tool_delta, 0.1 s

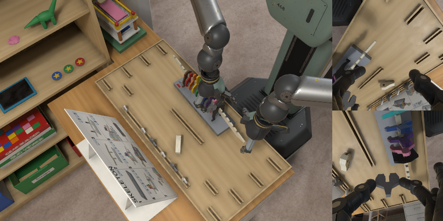R 107 1077 588, 8 98 -16, 92 -1 39, 36, tips 0 -28 145, 23 80 144, 0 26 146, -23 81 144. L 213 1060 455, -17 98 5, -27 1 -96, 71, tips 0 45 145, 23 -101 130, 0 -44 146, -23 -97 134. Base. Camera 1258, -5 88 47, 100 5 0

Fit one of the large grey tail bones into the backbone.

R480542520495500481485t500513496i500498500m500481493r500497502 L517522494498501494502t500501500i500498499m500499500r500493494 B500500500
